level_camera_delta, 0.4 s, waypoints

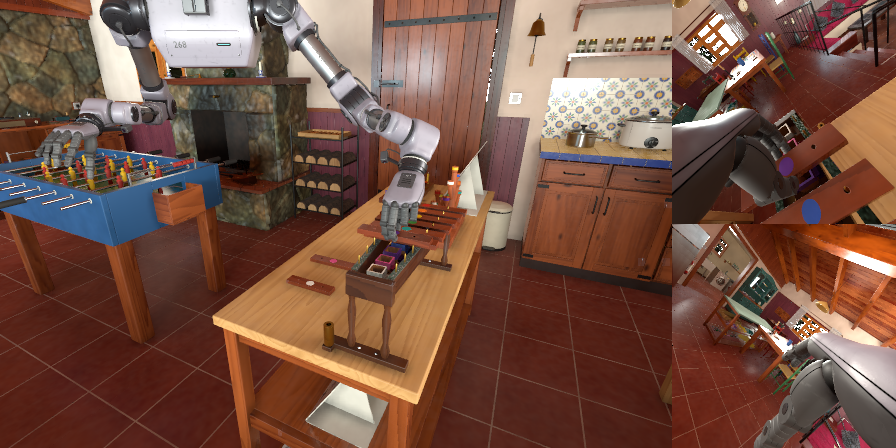R -644 205 871, -1 87 -50, 13 -49 -86, 96, tips 15 -12 123, 26 105 124, 5 106 125, -16 106 122, -40 102 103. L 130 326 747, 0 100 0, 46 0 89, 29, tips 14 -24 124, 22 -69 125, 5 -69 125, -12 -43 56, -28 -40 51. Base. Camera 574, 0 38 92, 100 1 0

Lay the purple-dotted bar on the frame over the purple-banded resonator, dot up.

R500500500t500500500r500500500 L499504499501501499485t502484496i499507498m500508497r500500500l500500500 B500500500
